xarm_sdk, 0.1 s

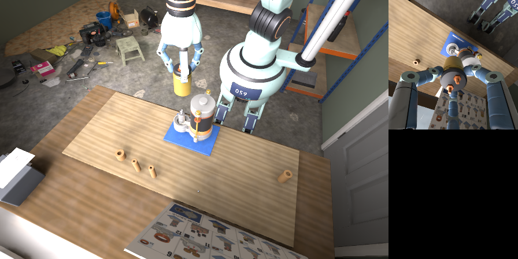R 393 -186 1107, 1 1 -100, 1 100 1, 45, tips 0 -30 146, 27 15 146, -26 15 145. Base. Camera 781 -19 1438, -55 -17 -82, -35 93 4
arm.set_servo_cartesian([392.6, -185.9, 1107.0, 179.6, 0.5, 179.2])
arm.set_gripper_position(266)
arm.move_thumb(0.0, -30.1, 145.8)
arm.move_index(27.0, 15.3, 146.0)
arm.move_middle(-25.6, 15.1, 145.4)
base.move(0.0, 0.0, 0.0)

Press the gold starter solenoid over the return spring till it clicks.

arm.set_servo_cartesian([389.4, -193.9, 1061.0, 180.1, 0.5, 182.7])
arm.set_gripper_position(179)
arm.move_thumb(0.0, -3.1, 133.4)
arm.move_index(-5.8, -4.9, 126.9)
arm.move_middle(4.7, -3.3, 127.4)
